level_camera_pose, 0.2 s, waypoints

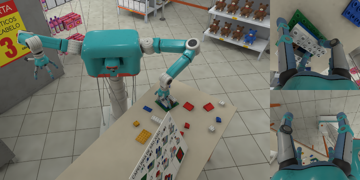R -586 812 1006, 1 100 0, 69 -1 72, 126, tips 0 -73 123, 72 0 123, 0 72 123, -72 0 123. L 165 1099 1012, -4 100 5, -81 0 -59, 26, tips 0 19 122, 84 0 118, 0 -21 121, -76 0 122. Base. Camera 1137, -2 70 71, 100 3 0
R353703502501600500569499572126t500500500i500500500m500500500r500500500 L541775503496600505419500441026t500500500i500500500m500500500r500500500 B500500500

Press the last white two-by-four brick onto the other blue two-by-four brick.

R354703501 L541775503496600505419500441028t500501500i501500499m500499500
